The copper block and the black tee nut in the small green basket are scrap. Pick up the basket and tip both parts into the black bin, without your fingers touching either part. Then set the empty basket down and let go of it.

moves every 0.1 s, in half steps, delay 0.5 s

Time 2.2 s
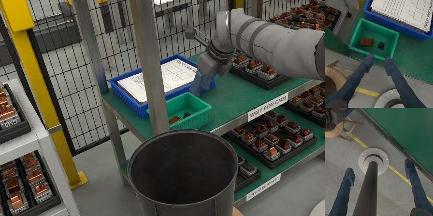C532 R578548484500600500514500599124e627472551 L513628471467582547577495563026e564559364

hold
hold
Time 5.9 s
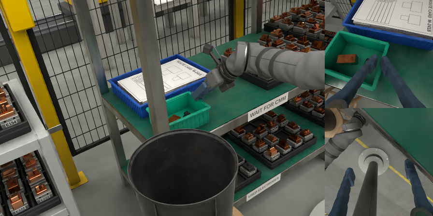C532 R578548484500600500514500599124e627472552 L511644492444569545574517566007e583577390

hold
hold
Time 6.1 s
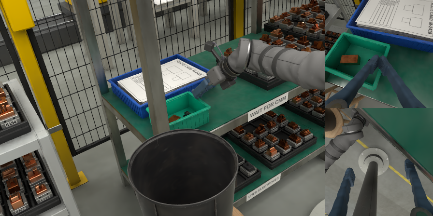C532 R578548484500600500514500599124e627472552 L511643492442569544572518567000e584577390

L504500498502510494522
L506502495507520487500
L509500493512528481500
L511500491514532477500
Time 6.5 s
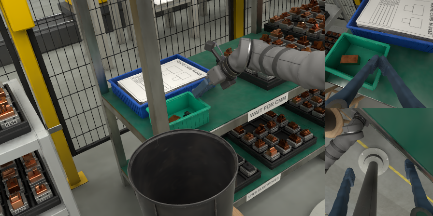C532 R578548484500600500514500599124e627472552 L511643492442569544572518567000e584578390

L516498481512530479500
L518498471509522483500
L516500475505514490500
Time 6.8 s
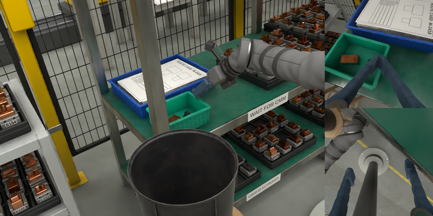C532 R578548484500600500514500599124e627472552 L511643491446569547575516564000e582576388

hold
L502500496
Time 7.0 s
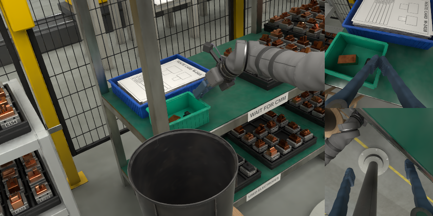C532 R578548484500600500514500599124e627472552 L512644491452570552580510559015e577573384

hold
hold
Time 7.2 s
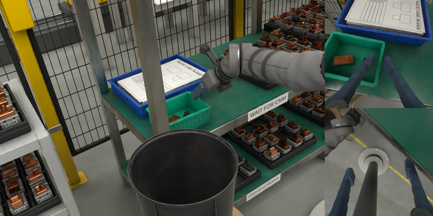C532 R578548484500600500514500599124e627472552 L514643489462571559586503551022e573570379

L493518509
L488538519
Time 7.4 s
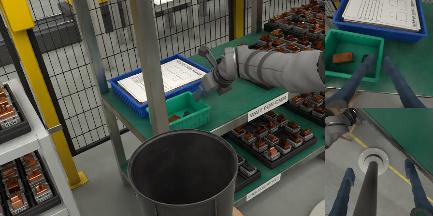C532 R578548484500600500514500599124e627472552 L515644487465571561587501549022e572569377

L484556527
L486562525
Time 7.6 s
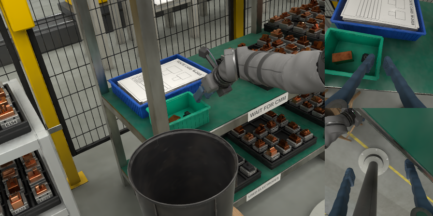C532 R578548484500600500514500599124e627472552 L515644487465571561587501549022e571568376

L488554519
L491542515
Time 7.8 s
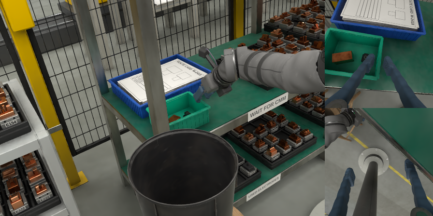C532 R578548484500600500514500599124e627472552 L515644487465571561587501549022e571568377

L493528509
L496516506
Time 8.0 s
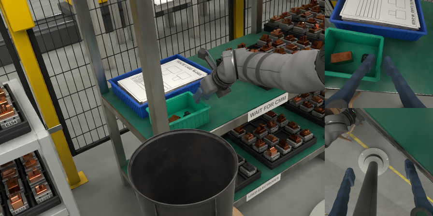C532 R578548484500600500514500599124e627472552 L514647489466571561587500549022e571568382

hold
hold
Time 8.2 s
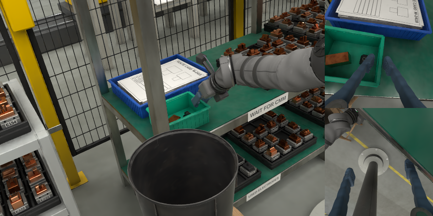C532 R578548484500600500514500599124e627472551 L512652491466571561587500549022e571569387

hold
L500500500500500500478
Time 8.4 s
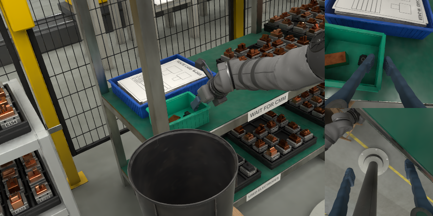C532 R578548484500600500514500599124e627472551 L512656492466571561587500549022e571568390

hold
hold
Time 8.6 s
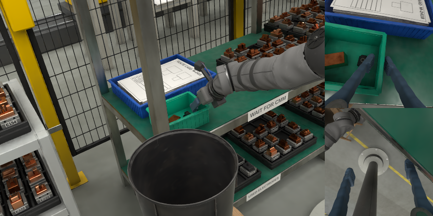C532 R578548484500600500514500599124e627472552 L511657493465571561587500549022e571568391

hold
hold
hold
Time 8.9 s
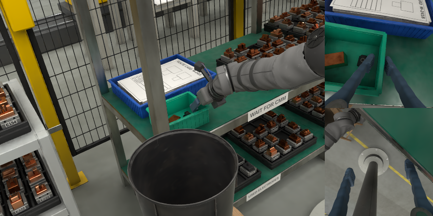C532 R578548484500600500514500599124e627472552 L511657493465571561587500549022e571568391

hold
hold
L500492500498494504500
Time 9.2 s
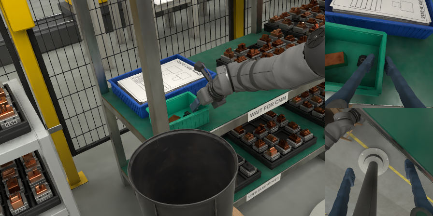C532 R578548484500600500514500599124e627472552 L511657493465571561587500549015e571568391

L500482502495488510500
L500466502491480517500
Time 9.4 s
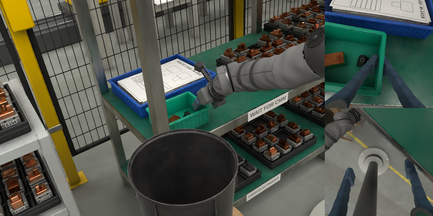C532 R578548484500600500514500599124e627472552 L511657493466571561587500549004e571568391

L494452500488474523500
L490442497488474525500
L488442495492478523500
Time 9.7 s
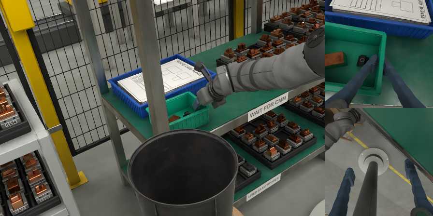C532 R578548484500600500514500599124e627472552 L511657493464571560587501550004e571569391

L490454495
L496470500497494510500
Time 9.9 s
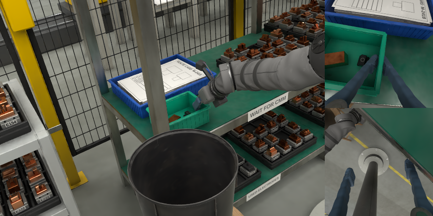C532 R578548484500600500514500599124e627472552 L512656493460572557585504553004e576572391

L498484500
hold
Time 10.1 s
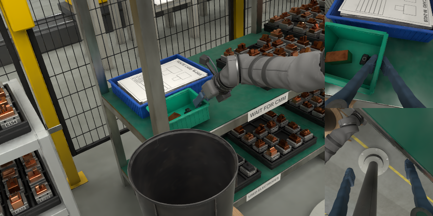C532 R578548484500600500514500599124e627472552 L511651493450571550579513560005e582576391

L500494500498500506500
hold
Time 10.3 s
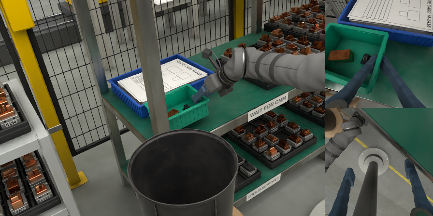C532 R578548484500600500514500599124e627472552 L511648492446569548576516563005e585578392

L500496500497500508500
hold
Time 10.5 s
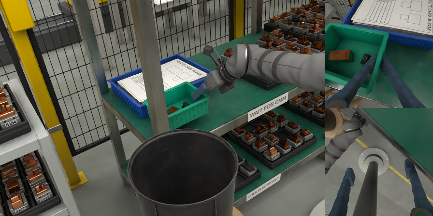C532 R578548484500600500514500599124e627472552 L511646492446569547576516563005e586578391

hold
hold
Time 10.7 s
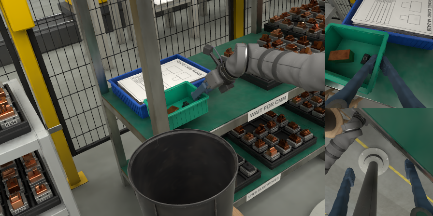C532 R578548484500600500514500599124e627472552 L511646492445569547576517563005e586578391

hold
L513480483
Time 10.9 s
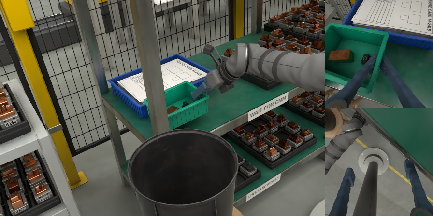C532 R578548484500600500514500599124e627472552 L511646492445569547575518563005e586578392

L527464464498498504500
L544444447496496504500e528516428
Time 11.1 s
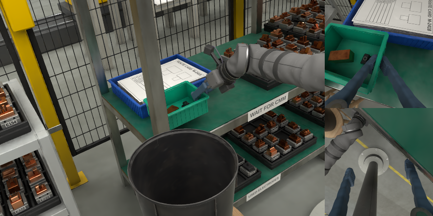C532 R578548484500600500514500599124e627472552 L511646492444568547575518563005e587579392

L557432440498492504500
L571418440498488506500
L581410440500484504500
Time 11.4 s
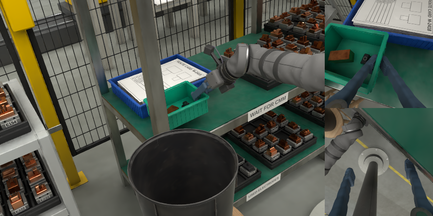C532 R578548484500600500514500599124e627472552 L512645491444568547575518563005e587579391

L581402438498480504500
L574398434500474504500
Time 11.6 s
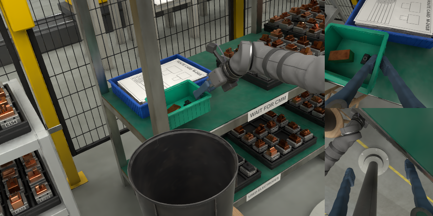C532 R578548484500600500514500599124e627472552 L514642488444569546574518564005e589580385

L556396422502470500500e578518474
L537396411504468496500
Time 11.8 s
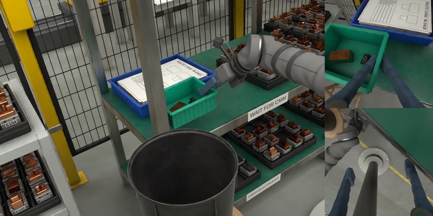C532 R578548484500600500514500599124e627472552 L522634482442569543572518567005e593582379

L512396403511470489500
L492400399517472483500
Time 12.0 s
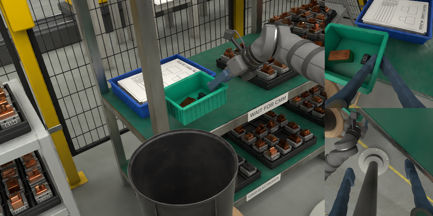C532 R578548484500600500514500599124e627472552 L529626477439569540568518571005e600584375

L472406395524474480500e515496467
L460412394528476478500
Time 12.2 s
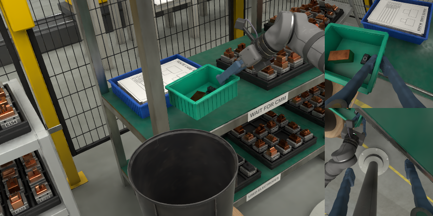C532 R578548484500600500514500599124e627472552 L533620472437569536563517576005e608586373

L448418393530478478500
L442424395532478479500
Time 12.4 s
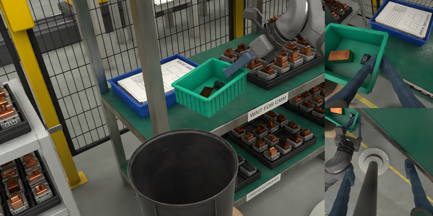C532 R578548484500600500514500599124e627472552 L535611464436570533556513582005e612587371

L434432392532478480500
L430438392534480481500
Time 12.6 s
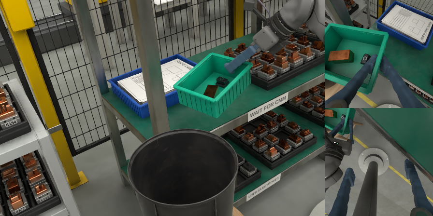C532 R578548484500600500514500599124e627472552 L532601454440572534549499587005e615587368

L427444392534480483500
L426448396536480483500
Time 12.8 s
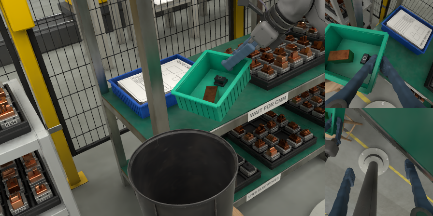C532 R578548484500600500514500599124e627472552 L528595445443573538543487589005e614586364

L430452402535480485500e478476454
L433458410535480485500e483480466
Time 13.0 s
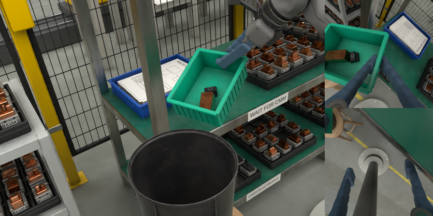C532 R578548484500600500514500599124e627472552 L524591438445572542538477590005e612584360

L442464421537484487500e492488477
L449468434541486489500e497492486
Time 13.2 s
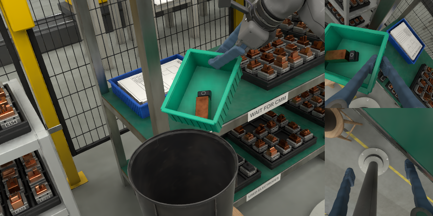C532 R578548484500600500514500599124e627472552 L518586429447571547531464588005e610582354

L460472447543488491500e504500496
L466474455545488492500e508504505
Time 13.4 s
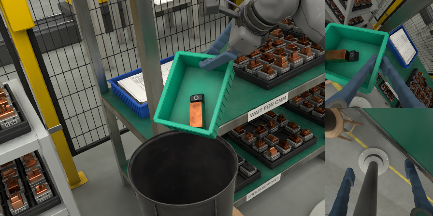C532 R578548484500600500514500599124e627472552 L512582421449568552524452585005e608579349

L473476462545490494500e511508513
L477478464545492496500e513510517
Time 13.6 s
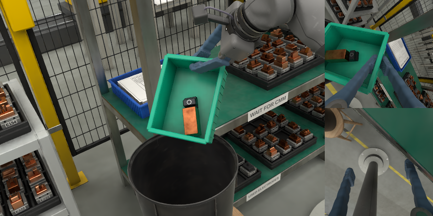C532 R578548484500600500514500599124e627472552 L506579413449563559516439578005e607578347

L479482464546494498500e514514521
L481484464546494500500e514514525
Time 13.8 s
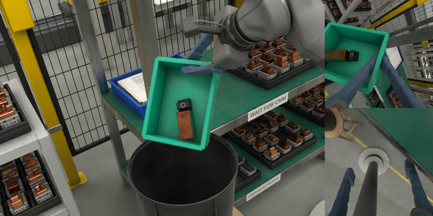C532 R578548484500600500514500599124e627472552 L503577409449557564513431571005e607578346

L483490463548494502500e514514529
L483494461548494502500e511516533
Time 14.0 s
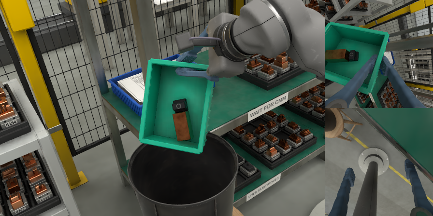C532 R578548484500600500514500599124e627472552 L500575405449547572508420559005e608579347

L485504459548494502500e507516537
L485510457548494502500e501514538
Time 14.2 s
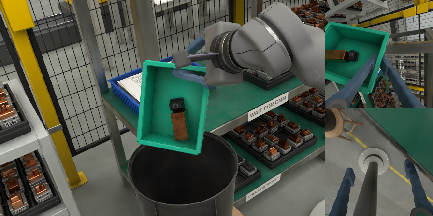C532 R578548484500600500514500599124e627472552 L499574403448540576508414550005e610580349

L487516457550494502500e497512538
L488518455550494502500e491510535
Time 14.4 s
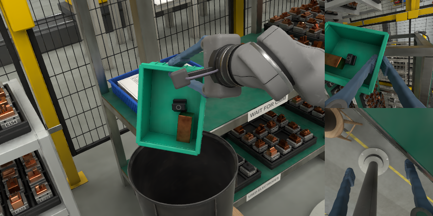C532 R578548484500600500514500599124e627472552 L497573399446526580507407535004e611581351

L490524453550494502500e485506531
L488524449550494502500e478502528
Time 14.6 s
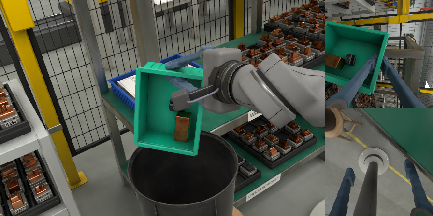C532 R578548484500600500514500599124e627472552 L496573395445514582507403521004e612582354

L490530445550496500500e472500522
L489526443550496500500
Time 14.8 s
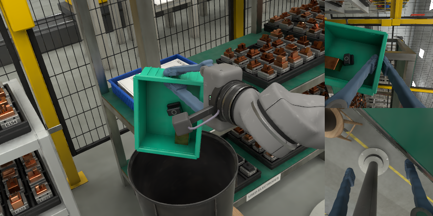C532 R578548484500600500514500599124e627472552 L494575392444502583508401507004e612583358

L491522441550496500500
L490516447548496498500e459492515
